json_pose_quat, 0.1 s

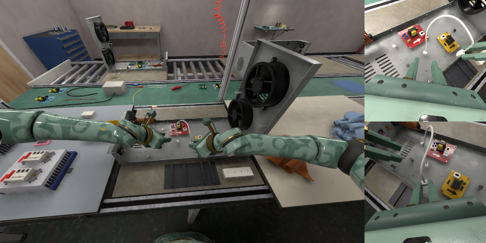R 457 -63 924, 49 48 -73, 70 -72 0, 15. L 494 62 931, 48 -48 -73, -70 -71 1, 32. Base. Head -2 45. Camera 147 -3 1378, 71 -2 -71, -3 -100 0
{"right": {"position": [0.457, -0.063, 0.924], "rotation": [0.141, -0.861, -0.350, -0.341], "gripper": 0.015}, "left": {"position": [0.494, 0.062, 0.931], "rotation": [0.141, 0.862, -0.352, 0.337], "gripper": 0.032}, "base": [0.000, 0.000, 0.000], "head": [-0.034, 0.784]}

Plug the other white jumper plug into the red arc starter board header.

{"right": {"rotation": [0.142, -0.861, -0.350, -0.341], "gripper": 0.000}, "left": {"position": [0.514, 0.045, 0.893], "rotation": [0.151, 0.854, -0.416, 0.274]}}
